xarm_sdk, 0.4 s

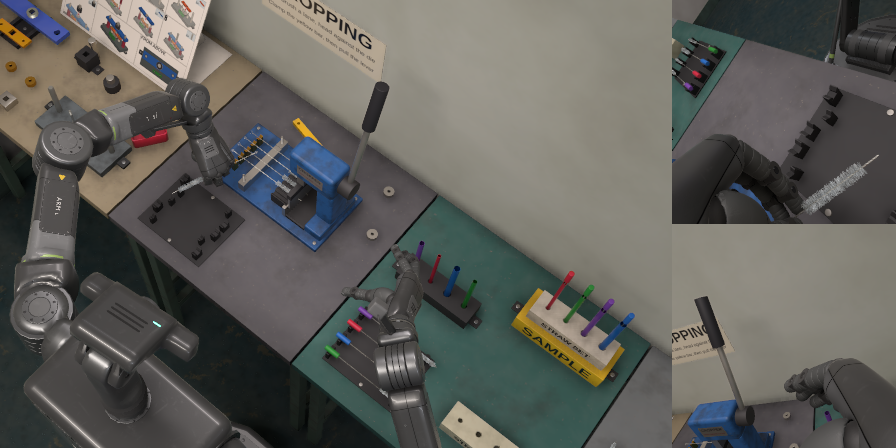R 445 -125 387, 17 82 -55, 98 -17 5, 96, tips 15 -12 123, 21 106 124, 4 106 125, -13 107 122, -28 104 102. L 512 361 97, 13 15 -98, 35 92 19, 0, tips 15 -39 125, 24 -53 125, 6 -53 126, -10 -40 63, -21 -39 57. Base. Camera -132 -425 1799, 38 26 -89, 63 -78 5
right.set_servo_cartesian([444.7, -124.7, 387.0, 174.7, -56.8, 84.7])
right.set_gripper_position(850)
right.move_thumb(14.9, -12.0, 123.1)
right.move_index(21.1, 105.6, 124.2)
right.move_middle(4.0, 106.3, 125.3)
right.move_ring(-12.5, 106.7, 121.6)
right.move_little(-28.1, 104.4, 102.2)
left.set_servo_cartesian([512.3, 360.9, 97.2, 169.2, 3.7, 158.1])
left.set_gripper_position(0)
left.move_thumb(15.2, -38.9, 125.0)
left.move_index(24.3, -53.1, 125.2)
left.move_middle(6.3, -52.7, 126.0)
left.move_ring(-9.6, -40.1, 62.9)
left.move_little(-21.3, -39.3, 56.8)
base.move(0.0, 0.0, 0.0)

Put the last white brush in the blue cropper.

right.set_servo_cartesian([444.5, -124.6, 387.3, 174.5, -56.7, 84.8])
left.set_servo_cartesian([529.9, 348.2, 101.2, 183.6, 4.6, 186.1])
left.move_thumb(15.3, -43.2, 123.9)
left.move_index(23.8, -52.0, 125.3)
left.move_middle(6.1, -50.1, 124.9)
left.move_ring(-9.7, -40.2, 62.8)
left.move_little(-20.9, -39.2, 57.1)
